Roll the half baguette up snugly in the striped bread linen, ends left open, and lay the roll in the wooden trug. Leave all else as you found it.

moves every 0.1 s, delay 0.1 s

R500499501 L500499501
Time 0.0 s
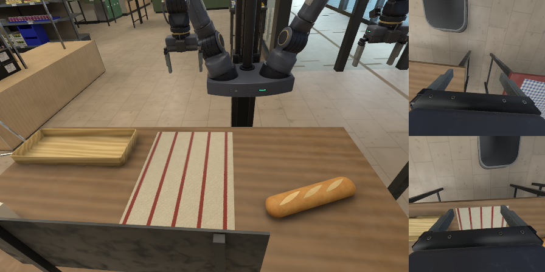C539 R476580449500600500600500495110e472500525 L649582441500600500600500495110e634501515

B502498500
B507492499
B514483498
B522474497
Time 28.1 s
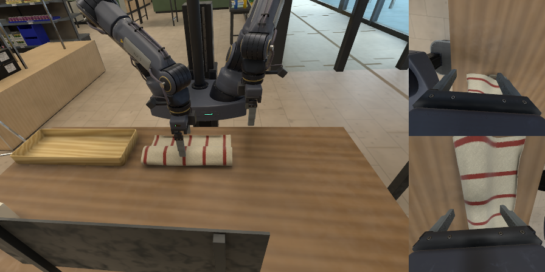C539 R476618384500600500507500600108e423518424 L533606403500600500493500400094e562500459

hold
hold
R499505501
R498513502
R498523502500501500500
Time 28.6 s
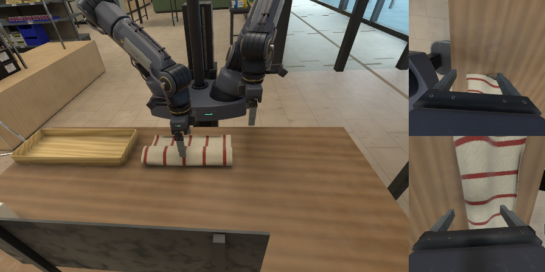C539 R476619384500600500507500600108e423519424 L533606403500600500493500400094e562500459

R498529502e503514487
R499530502
R499527502
R499518501
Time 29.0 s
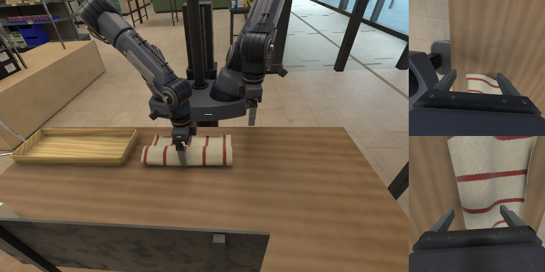C539 R476631384500600500508500600108e425525418 L533606403500600500493500400094e562500459

R499511501
hold
R500501501
hold
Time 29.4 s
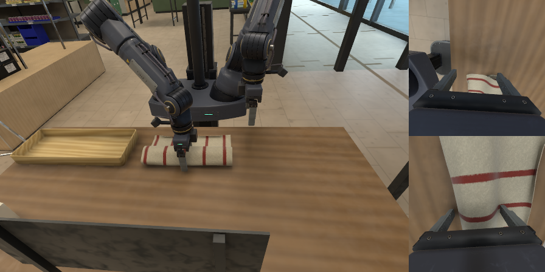C539 R475636385500600500508500600108e426526417 L533606403500600500493500400094e562500459

R500499501499500500467
hold
hold
hold
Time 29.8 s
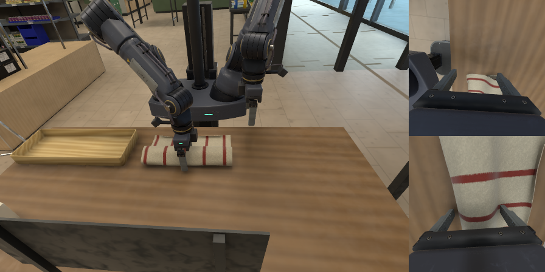C539 R476636385500600499508501600095e426526417 L533606403500600500493500400094e562500459

hold
hold
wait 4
R499500500500500500497
R499500500500500500496
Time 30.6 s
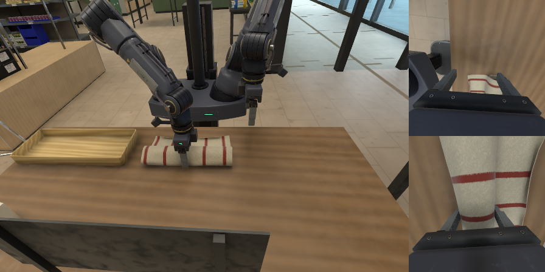C539 R476636384500600499508501600075e426526417 L533606403500600500493500400094e562500459

R499499501500500500508
R500499501
hold
R500500501500500500497
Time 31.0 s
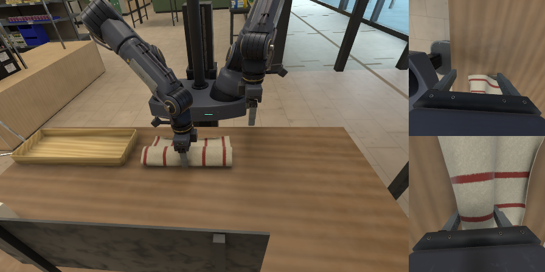C539 R475636384500600499508501600073e426526417 L533606403500600500493500400094e562500459

hold
hold
hold
R499499501500500499497
